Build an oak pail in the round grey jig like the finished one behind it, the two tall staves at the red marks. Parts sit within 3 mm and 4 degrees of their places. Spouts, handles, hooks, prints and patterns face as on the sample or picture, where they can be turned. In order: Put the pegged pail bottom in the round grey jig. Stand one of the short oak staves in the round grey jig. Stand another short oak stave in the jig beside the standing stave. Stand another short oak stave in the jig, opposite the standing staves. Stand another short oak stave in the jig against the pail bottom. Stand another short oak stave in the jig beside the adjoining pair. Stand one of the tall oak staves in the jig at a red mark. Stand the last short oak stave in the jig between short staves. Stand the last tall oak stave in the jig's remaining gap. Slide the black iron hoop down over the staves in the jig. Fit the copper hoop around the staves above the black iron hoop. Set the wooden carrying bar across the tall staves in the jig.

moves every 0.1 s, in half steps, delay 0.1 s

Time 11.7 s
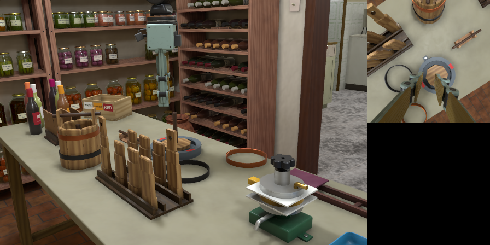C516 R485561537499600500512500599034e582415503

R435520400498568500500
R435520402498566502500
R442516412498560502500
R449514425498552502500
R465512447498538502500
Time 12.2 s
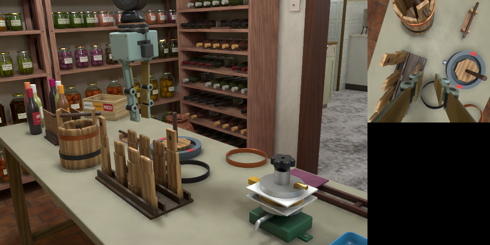C516 R468565512501600501567499574034e570426488

R477508466500522502500
R489502485500510504500
hold
R502498502498500502500
R500500502
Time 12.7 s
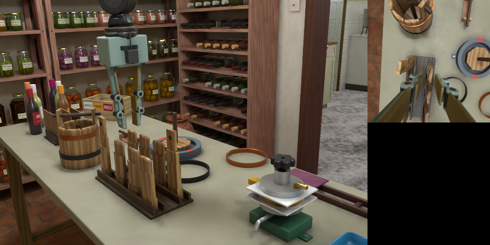C516 R463567503500600501581499559034e566430483

hold
R502512504500502500500
R503526506500506500500
R501546506
R502554504
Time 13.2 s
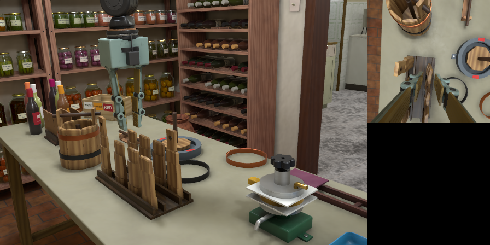C516 R463569504500600501582500557034e566431484

R502548502
R500530500500500502467
R500510500
R500504500
hold
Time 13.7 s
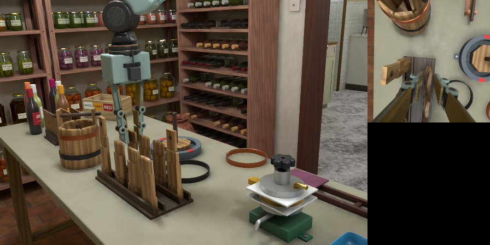C516 R463579505500600500582500557026e564436485

hold
hold
R500498500
R500488500
R500476500
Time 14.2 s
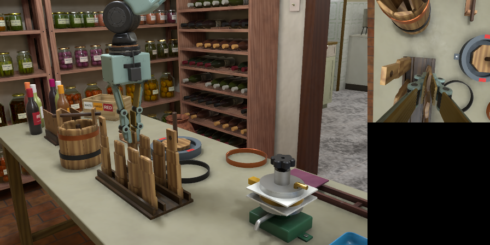C516 R463579505500600500582500557011e564435485

R500450500
R500430502500502498500
R506418519498510498500
R512426543498518498500
R521450574498530500500
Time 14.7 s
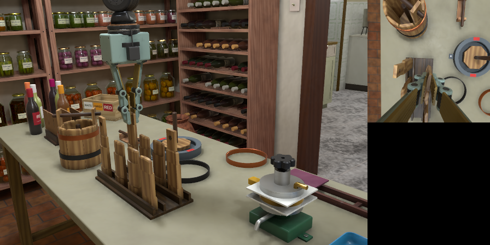C516 R464563507500600501585500552011e568428485

R527474599498542500500
R532492615500548500500
R532496615500548500500
R532504613502548498500
R530512611502546498500
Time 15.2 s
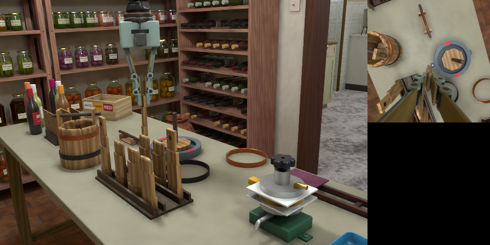C516 R471558535499600499599501515011e574425500

R526530591502538498500
R520544564502528500500
R509546533504516500500
R503534512
R500516500
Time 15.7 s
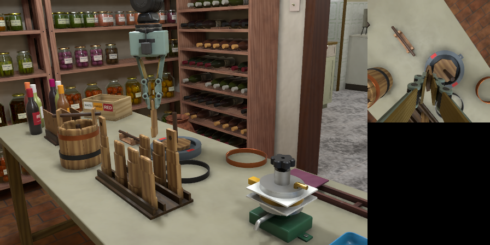C516 R477567553500600499599500488011e575431513

hold
hold
hold
R504508498
R510516499
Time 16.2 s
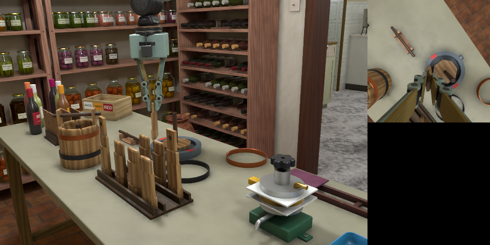C516 R477568553500600500599500488011e574431512

R514526497
R516528497
R512528499
R506522501
R502520500
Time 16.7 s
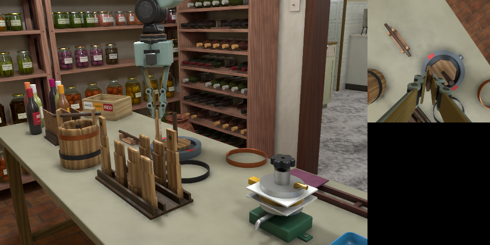C516 R480575552500600500599500488011e575431513

R502516500500500498500
R502512500
R500506498500500498523
hold
R500502500
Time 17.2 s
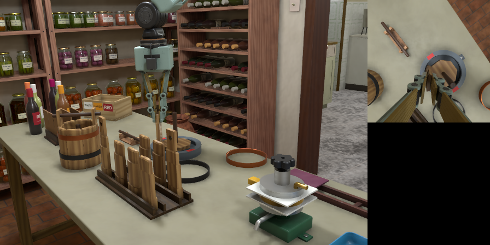C516 R480578552501600500599499488012e573433513

hold
R500500500
hold
R500496500
R500488500
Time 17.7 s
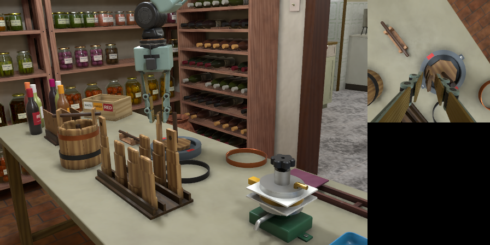C516 R480578552501600500599499488034e573434513

R500472500
R500444498
R501426492500498500500
R497428466500488500500
R492448435500478500500
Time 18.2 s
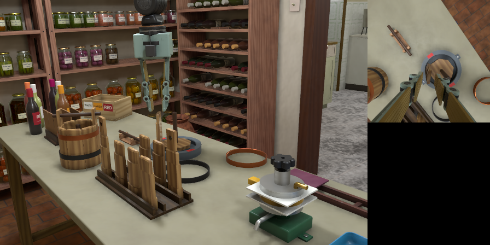C516 R480565551500600500599500490034e576428511

R489480403500466500500
R488502384500460498500
R487514374500458498500
R485516374498456500500
R487514374498456500500
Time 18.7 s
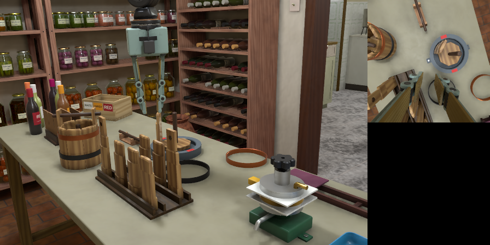C516 R477563523500600501597499523034e576420496

R487516376498458500500
R488516388498462500500
R490512407498468500500
R492510435496478500500
R496506459496486500500
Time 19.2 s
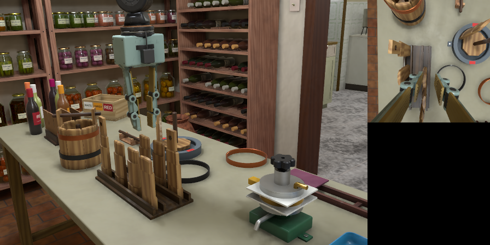C516 R474566494500600502583499555034e573419479

R497502486
R498500496
hold
hold
R502512502
